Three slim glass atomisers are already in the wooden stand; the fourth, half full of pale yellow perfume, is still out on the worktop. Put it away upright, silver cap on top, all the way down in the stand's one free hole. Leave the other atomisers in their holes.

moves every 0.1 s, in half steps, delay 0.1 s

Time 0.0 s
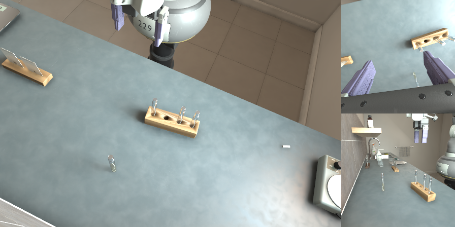C560 R495612365500600500592500460094e510503432

hold
R496500484498498501500
R491502460492496502500
R484512425488494504500
R479522398485492506495
R477536381485490506500
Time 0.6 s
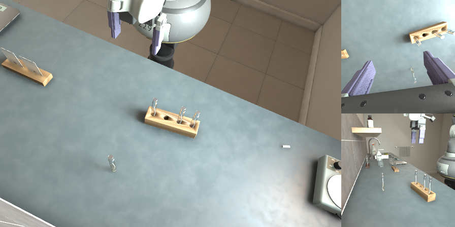C560 R493613357499600496593500463089e509505428

R476546375482490505494
R477556377480490506500
R476562379479488506494
R478570383477488507500
R479574385477488507495
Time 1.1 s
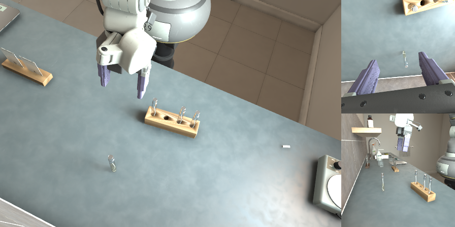C560 R488624330495598483595499470077e505515408

R479580394478490505500
R480584400480490506500
R485578418482492505500
R491566439482492505500
R495544464486494503500
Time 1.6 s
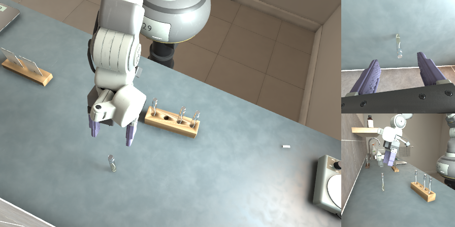C560 R483642308493595470597500478072e501531390

R497522486492496502497
R498506496496498502497
R502500499498500501497
R501498502498500501497
R500498500500500500497
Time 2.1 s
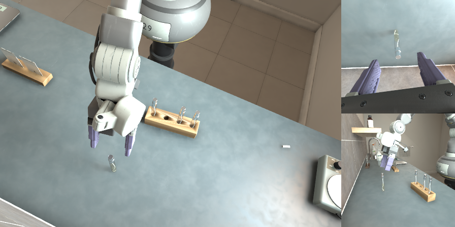C560 R483646304493593465598500480069e500535387

hold
R500500500
hold
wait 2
R500514496500500500492
R499528489500500500484
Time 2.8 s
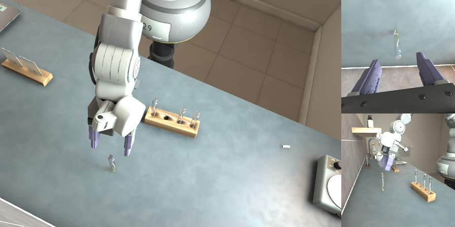C560 R483646304493593465598500480069e500535387

R497546481
R495554478497500499475
R495558478
R494556480500500500492
R496544484500500500500
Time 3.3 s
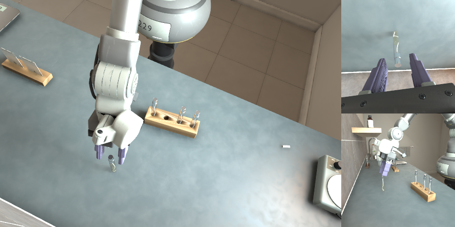C560 R482656301493593464598500480044e498543382

R498532487
R499516494
hold
hold
R500500500500500500464
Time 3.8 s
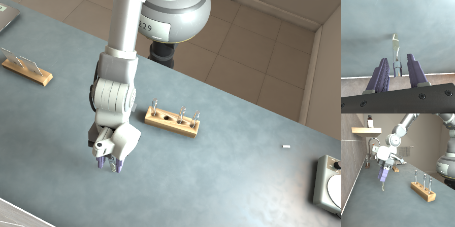C560 R481662298493593465598500480036e497549378

hold
hold
hold
hold
hold
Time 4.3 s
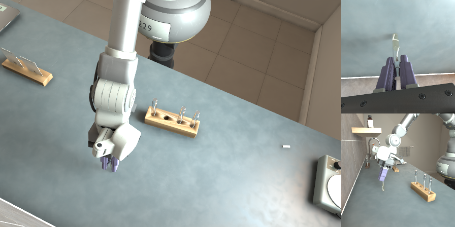C560 R481663298493593465598500480014e497549378

hold
hold
R505482506
R512466514500498500500
R531448534500494500500
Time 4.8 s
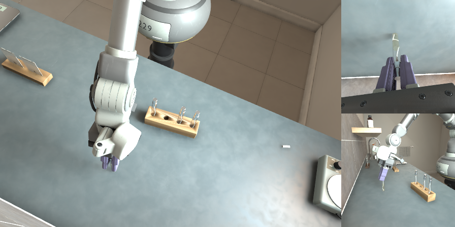C560 R482661298493593464598500480014e498548379

R548446554500492500500
R566448572500490500500
R576456582502488499500
R582466590503488501500
R584474594503486501500
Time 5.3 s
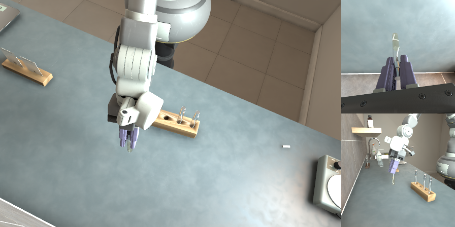C560 R494650312495593463599500487014e503534387

R585482596503488501500
R584486594502488499500
R577494589502492499500
R569500577502494499500
R552510559
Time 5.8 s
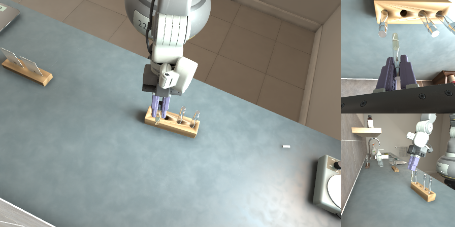C560 R512647332498593463600500495014e513522398

R534516536502498499500
R516516519
R506508508
hold
hold
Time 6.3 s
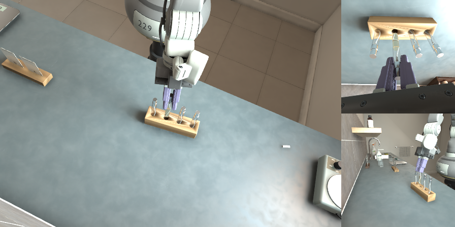C560 R518649338499593464600500496014e519520400

hold
R500500500
R500504500
R500508500
R499512498
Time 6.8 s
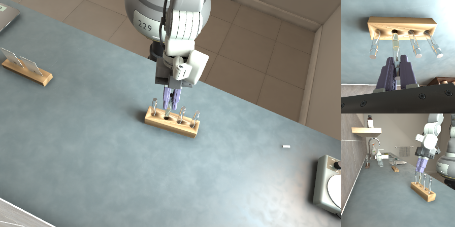C560 R518650338499593464600500496014e519520400

R499512498
R500512500
R500512500
R501512502
R500512500
